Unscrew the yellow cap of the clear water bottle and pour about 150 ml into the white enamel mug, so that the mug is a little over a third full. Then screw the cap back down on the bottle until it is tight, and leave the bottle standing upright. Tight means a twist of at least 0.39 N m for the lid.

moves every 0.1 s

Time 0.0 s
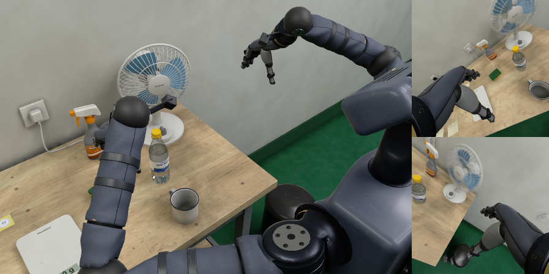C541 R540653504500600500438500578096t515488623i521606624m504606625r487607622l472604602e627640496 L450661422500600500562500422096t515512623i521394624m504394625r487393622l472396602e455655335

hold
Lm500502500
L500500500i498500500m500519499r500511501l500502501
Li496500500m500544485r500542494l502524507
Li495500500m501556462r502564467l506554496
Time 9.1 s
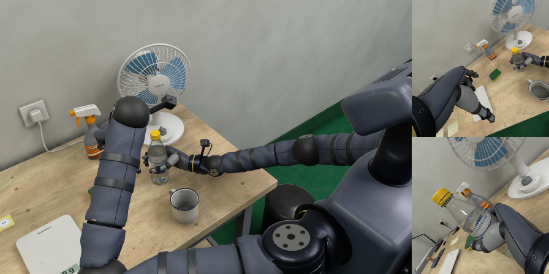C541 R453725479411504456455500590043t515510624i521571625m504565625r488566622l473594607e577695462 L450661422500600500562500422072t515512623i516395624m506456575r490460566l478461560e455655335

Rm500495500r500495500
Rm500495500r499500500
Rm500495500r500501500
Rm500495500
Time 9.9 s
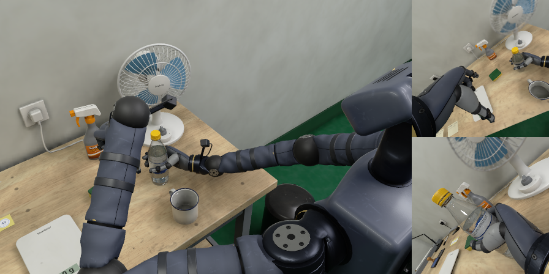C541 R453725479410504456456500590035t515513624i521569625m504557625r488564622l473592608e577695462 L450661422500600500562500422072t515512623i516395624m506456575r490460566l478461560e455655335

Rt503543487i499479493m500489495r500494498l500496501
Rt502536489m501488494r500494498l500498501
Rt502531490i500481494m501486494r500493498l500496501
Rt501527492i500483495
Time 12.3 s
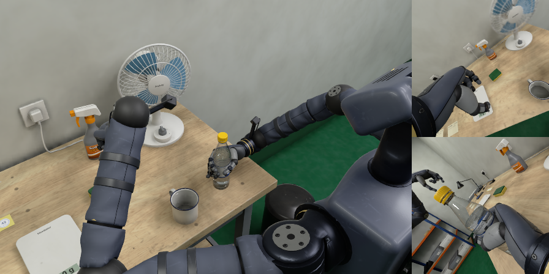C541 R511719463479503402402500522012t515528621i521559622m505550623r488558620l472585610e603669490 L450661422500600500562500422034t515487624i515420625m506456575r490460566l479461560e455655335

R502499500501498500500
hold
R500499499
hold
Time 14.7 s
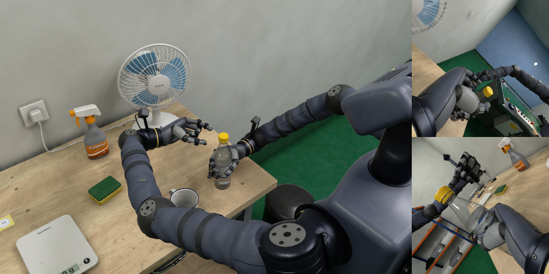C541 R512719463480503402402500520012t515528621i520560622m505550622r488557620l472585610e603669490 L500688473596512474475498403034t515487624i515420625m506456575r490460566l479461560e473677387

L503502507502497495500e504503504
Le501501501
L500499499500500500500
hold
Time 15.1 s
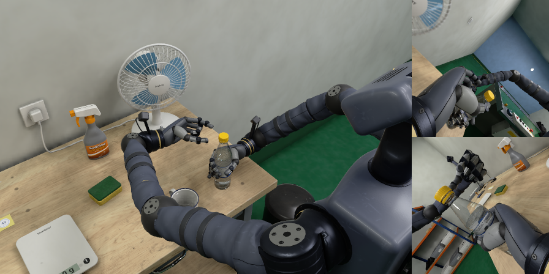C541 R512719463480503402402500520012t515528621i520560622m505550622r488557620l472585610e603669490 L501688475597509477477500403034t515487624i515420625m506456575r490460566l479461560e475678389

hold
hold
hold
hold
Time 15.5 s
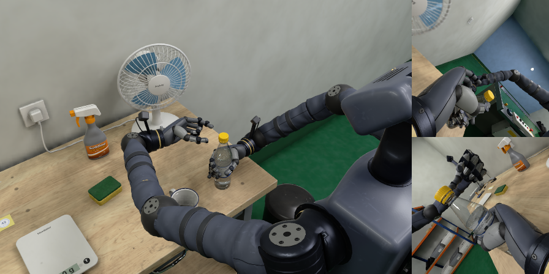C541 R512719463480503402402500520012t515528621i520560622m505550622r488557620l472585610e603669490 L501688475597509477477500403034t515487624i515420625m506456575r490460566l479461560e475678389

L501499499
hold
hold
hold
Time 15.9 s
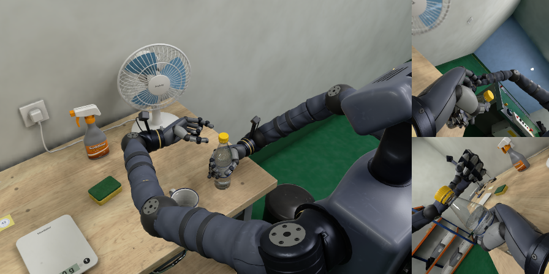C541 R512719463480503402402500520012t515528621i520560622m505550622r488557620l472585610e603669490 L501688475597509477477500403034t515487624i515420625m506456575r490460566l479461560e474678388

L505501498t500499500i500501500
R499498499500500501500i501488497m500493497r500495498 L511501496e499510491
R499498498499500502500 L518502493e499516487
R498499497498500502500 L522502492e499517485
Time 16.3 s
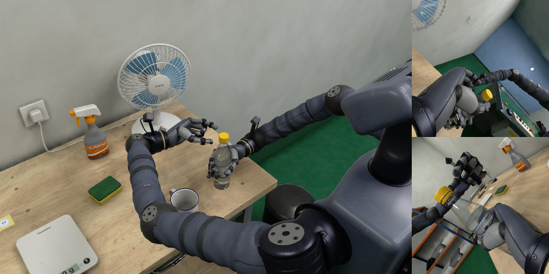C541 R511718462480502402402499520013t515528621i521560623m505550623r488557619l472585610e603670490 L505689473597509477477500403033t515486624i515421625m506456575r490460566l479461560e474682385

R499499497498500501500 L521502492e501517486
R499499497498500501500 L518502493
L513501495
L509500497
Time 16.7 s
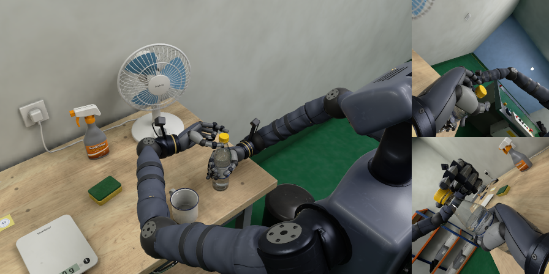C541 R511718462480498402402498520013t515528621i522560623m505551623r488557619l472585610e602671489 L513690471597509477477500403033t515486624i515421625m506456575r490460566l479461560e474687380

R499499499500500500500 L506500498
hold
R500499499
Lt500496500i500504500
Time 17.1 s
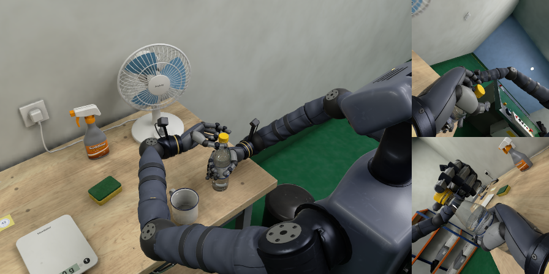C541 R510718461480498402402498520013t515528621i522560623m505551623r488557619l472585610e602672489 L514690470597509477477500403033t515486624i515421625m506456575r490460566l479461560e474688380

Lt500495500
Rl501501500 Li500505500
Lt500496500i500504500
Lt500497500i500504500
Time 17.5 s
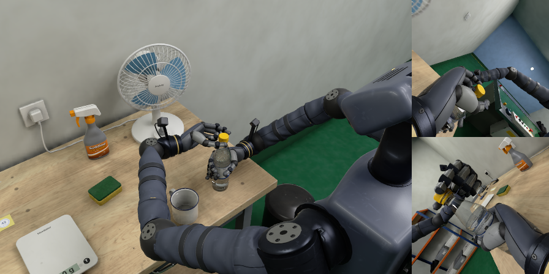C541 R511718461480498402402498520013t515528621i522560623m505551623r488557619l473586610e602672489 L514690470597509477477500403025t515481624i515426625m506456575r490460566l479461560e474688380

Lt500497500i500504500
Lt500497500i500504500
Lt500496500i500504500
Li500504500
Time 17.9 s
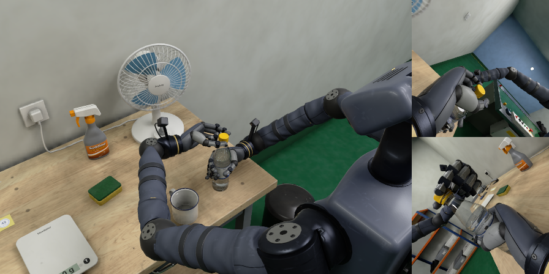C541 R511718461480498402402498520013t515528621i522560623m505550623r488557619l473586610e602672489 L514690470597509477477500403020t516478624i515429625m506456575r490460566l479461560e474687380

Lt500496500i500504500
Lt500496500i500499500
Li500498500
Rt503526492i499488497l500501500 Lt499496500
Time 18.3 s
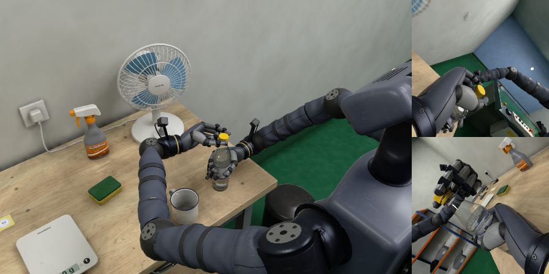C541 R511718461480498402402498520013t515528621i522560623m505551623r488557619l473586610e602672489 L514690470597509477477500403015t516473624i515430625m506456575r490460566l479461560e474687380

hold
Lt500496500
Ri499487496m500494498l500501500 Lt500496500
hold
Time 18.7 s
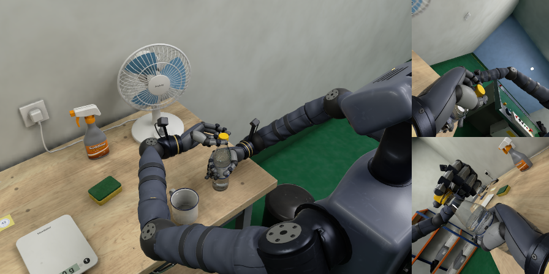C541 R511718461480498402402498520013t515528621i522561623m505551623r488557619l473588609e602672489 L514690470597509477477500403012t515469624i515429625m506456575r490460566l479461560e474687380

Lt500497500
Ri499488496m500493497r500496499l501501500 Lt501491497i501510498m500501499r500500499
Lt503470487i504532489m500500497r500500497l500500498
Lt507454471i509547474
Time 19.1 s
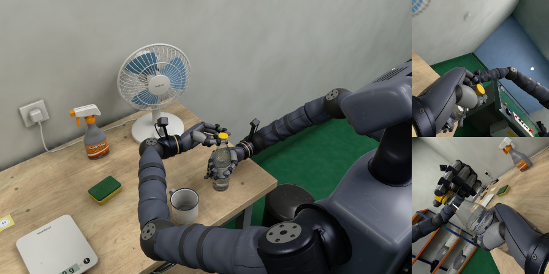C541 R511718461480498402402498520013t516528621i521560623m505551624r488556619l472590609e602672489 L514690470597509477477500403006t516466624i515433625m506456573r490460565l479461559e474687380

Lt508451466i511548469m500500497r500500497l501500497
Lt508450465m500500497r500500497l501499497
L500500500m500500498r500500497
Li510545471m500500498r500500497l500500498
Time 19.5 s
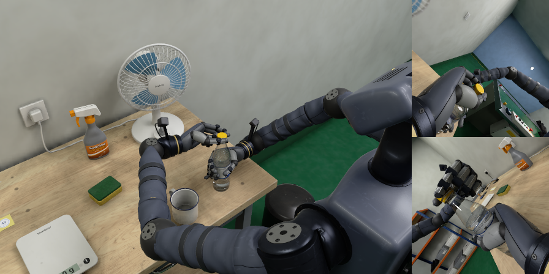C541 R510718461481498402402499520013t517528621i521561623m505551624r488556619l473589609e602671489 L514690470597509476476500403003t517463623i516435623m506453568r490460562l479460556e474688380

L501499500t507453466i510546470m500500498r500500497l500500498
L501499499
Rt500525492l501502499 L502500499t506454468r500499497l500499498
hold
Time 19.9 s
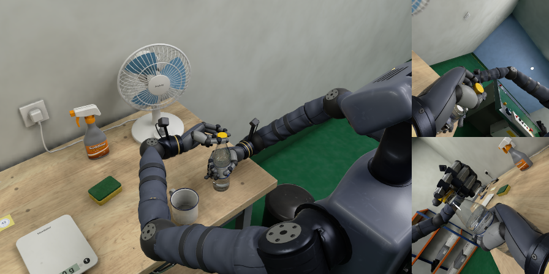C541 R511718461481498402402499520013t517528621i521560623m505551624r488556620l473589609e602672489 L515690470597509477477500403003t517461622i516435623m506452566r490460559l479460553e474688379

L503500500
L503499499t506455468m500502499r500499499l500499498
L503499499
L503499499
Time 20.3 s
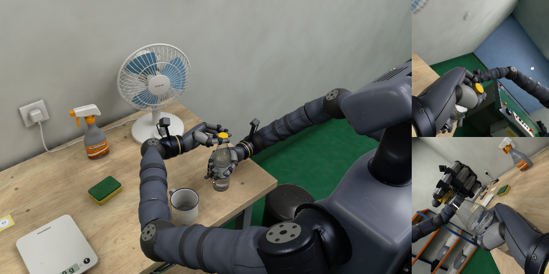C541 R511718461480497402402498520013t516528621i521560623m505551624r488556620l473590609e602672489 L515690470597509477477500403003t516462622i516435623m506452565r490459557l478459551e474688379

Lr499499499
L502500500
Rt501525493i500490498l500502499
Lr500498499
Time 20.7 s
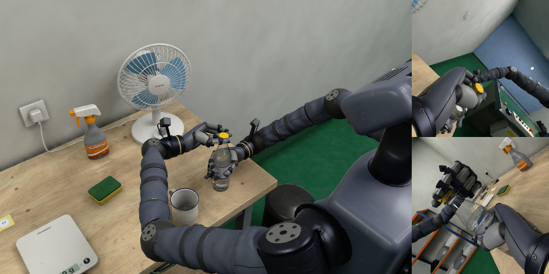C541 R511718461480498402402498520013t516528621i521560623m505550623r488556620l473590609e602672489 L516690470597509477476500403003t516462622i515435623m506452565r490458556l478459551e474688379

R500499499501500500500
R500499499
R500499499501501500500
R499499500501505500500 L501499499500495499500
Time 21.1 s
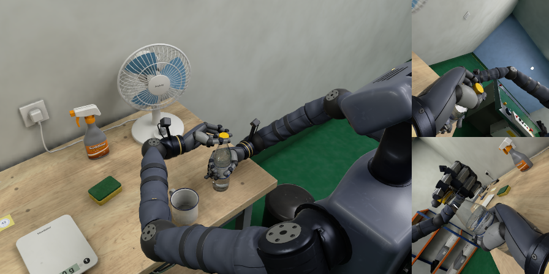C541 R511718461480497402402497520013t516527622i521561624m505550623r488556620l473590609e602672489 L516690470597509476476500403003t516462622i515435623m506452565r490457556l478459551e474688379

R498499500501510499500 L501499499500489500500
R497499500501517499500 L501499499500483500500
R496499501501523500500 L501500499500478500500
R495499503501529501500 L501500499499472499500e489508456
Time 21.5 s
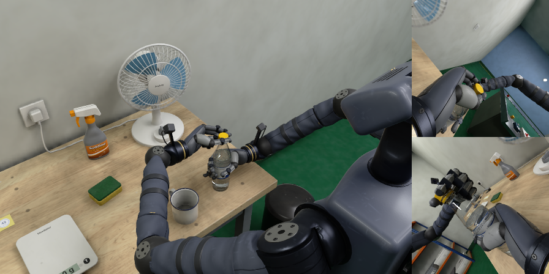C541 R508718462459497409409497541012t516527622i521560623m505549623r488555619l473590609e612674491 L516690471600510498498500400003t516462622i516438623m506451566r490457556l478459551e471692368

R494499505501533500500i499489496m500496498l499503499 L501500499499468499500i509543472m500502500
R496499504501530499500 L501500498500470499500
R498498503501524500500e532541478 L501499498500475499500m500502500
R498498503501521501500 L502500499500479499500
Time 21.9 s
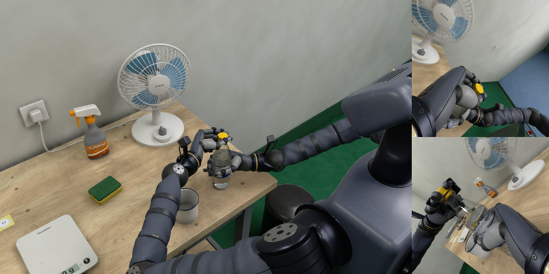C541 R505718465426498433433498574011t516528622i521559622m505549623r488554619l472591609e628690485 L516690472592510538538500407003t516463622i516439623m506451564r490457556l478459551e466690353

R497499503500519501500 L503499500500481498500
R498499503500518501500e511535473 L502499500501483498500
R498498503501517501500 L500499499501484499500e487461511
R498499503501517500500 L500500500500483499500
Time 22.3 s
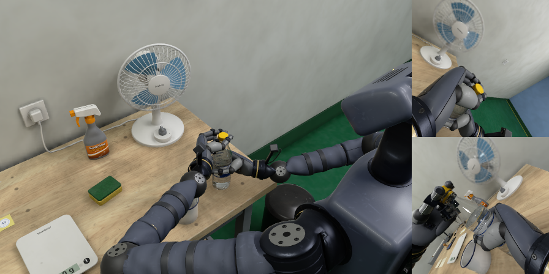C541 R504718467411498455455497589011t515528622i521559622m505549623r488554619l472592608e634704474 L516690473580509560560501420003t516463622i516439623m506451564r490457556l478459551e459672355

R497499503501519501500 L500500501499482499500
R497500504500526501500 L501500501499476499500
R497499505500531501500e479523477 L502500501500470499500
R499500505500530500500e476522475 L502501500500471500500
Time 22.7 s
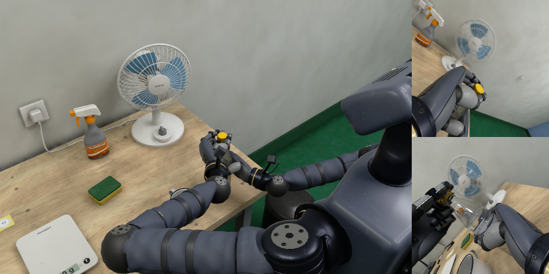C541 R503718471401498489489497599011t515528622i521559622m505549623r488554619l472592608e629711467 L515690474554508584584501446003t516463622i516439623m506451564r490457556l478459551e460669363

R500500504500525500500i500491498m500497499r500499500e477519476 L502501500499475500500
R500499503500520500500e480514480 L501500501500481499500
R500499502500514501500 L501500501500487499500t503464480i505531484
R499498501500507501500 L501499500t500488496i501510497m500500501
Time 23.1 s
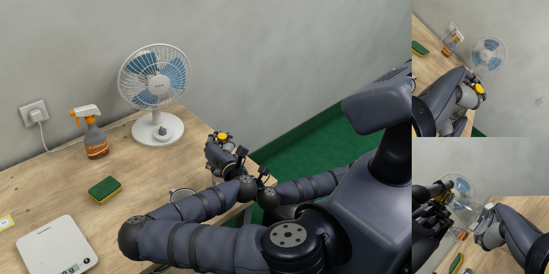C541 R503718473402498518518497598012t514528622i521560623m504549623r488555619l472592608e621718458 L514690474528509595596501472003t517463623i517440623m506452564r490457556l478459551e465676373

L501499499500498499500t500501500i500499500
L500499498t500501500i499497500m500500501
L499499496t501502500i500497500
R501499499499500500500 L499499495t500504500i500497500
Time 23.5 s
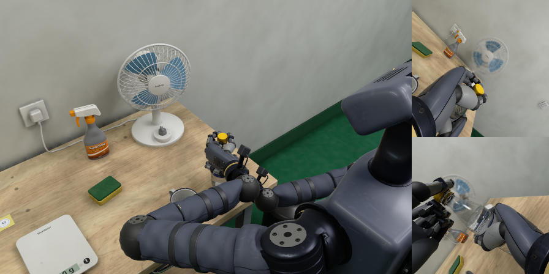C541 R503718473402498520520497598012t514528622i521560623m504549623r488555619l472592608e620718458 L514690473527509596596500473008t516467623i516436623m506451565r490457556l478459551e465676373

R501499500 L499499495t499520500i499483501m500502504r500501502l501502503
L498500495t499523500i499479501m500503506r500502506l501502505
R500499500499499500500 L499500496500501500500t499518500i499481501m500502505r500502504l500501504
R500499498500495500500 L499499498500505500500t500505501i500496501m500503505r500502506l500501506
